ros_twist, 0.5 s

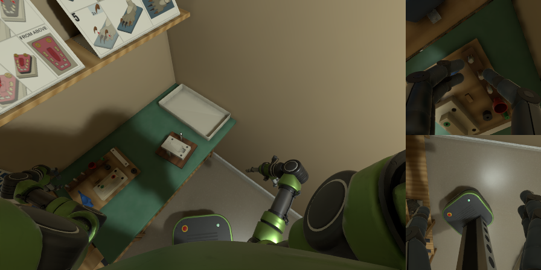R 326 -330 108, 6 -4 -100, -54 -84 0, 126, tips 0 -75 146, 12 74 147, -12 74 147. L 390 699 120, 2 11 -99, 99 14 4, 26, tips 0 22 145, 12 -21 146, -12 -21 146. Base. Camera 99 -4 970, 50 -5 -86, -9 -100 0

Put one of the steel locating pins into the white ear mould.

right_twist: {linear: {x: 0.000, y: 0.000, z: 0.000}, angular: {x: 0.00, y: 0.00, z: 0.00}}
right_gripper: {position: 0.126}
right_thumb: {thumb_x: 0.000, thumb_y: 0.000, thumb_z: 0.000}
right_index: {index_x: 0.000, index_y: 0.000, index_z: 0.000}
right_middle: {middle_x: 0.000, middle_y: 0.000, middle_z: 0.000}
left_twist: {linear: {x: 0.000, y: 0.002, z: -0.036}, angular: {x: -0.10, y: 0.07, z: 0.00}}
left_gripper: {position: 0.026}
left_thumb: {thumb_x: 0.000, thumb_y: 0.000, thumb_z: 0.000}
left_index: {index_x: 0.000, index_y: 0.000, index_z: 0.000}
left_middle: {middle_x: 0.000, middle_y: 0.000, middle_z: 0.000}
cmd_vel: {linear: {x: 0.000, y: 0.000}, angular: {z: 0.000}}
